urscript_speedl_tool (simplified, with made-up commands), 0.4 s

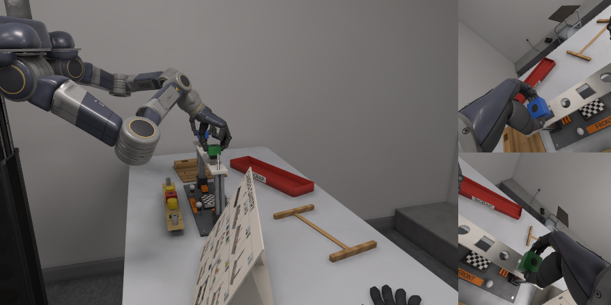R -54 322 1139, 0 100 0, 97 0 25, 37, tips 15 17 125, 24 68 125, 6 68 125, -10 42 56, -22 42 51. L -110 321 1361, 0 100 0, -97 1 -24, 37, tips 15 -19 124, 23 -71 125, 6 -71 125, -10 -42 56, -22 -42 51. Base. Camera 1340, -1 29 96, 100 2 0

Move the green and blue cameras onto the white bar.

right: speedl(in_tool([-0.001, 0.001, 0.060, 0.00, 0.00, -0.02]), a=5)
right: rq_move(197)
right: set_thumb([0.000, 0.000, 0.000])
right: set_index([0.000, 0.000, 0.000])
right: set_middle([0.000, 0.000, 0.000])
right: set_ring([0.000, 0.000, 0.000])
right: set_little([0.000, 0.000, 0.000])
left: speedl(in_tool([0.000, 0.000, 0.061, 0.00, 0.00, 0.00]), a=5)
left: rq_move(196)
left: set_thumb([0.000, 0.000, 0.000])
left: set_index([0.000, 0.000, 0.000])
left: set_middle([0.000, 0.000, 0.000])
left: set_ring([0.000, 0.000, 0.000])
left: set_little([0.000, 0.000, 0.000])
set_base([0.000, 0.000, 0.000])
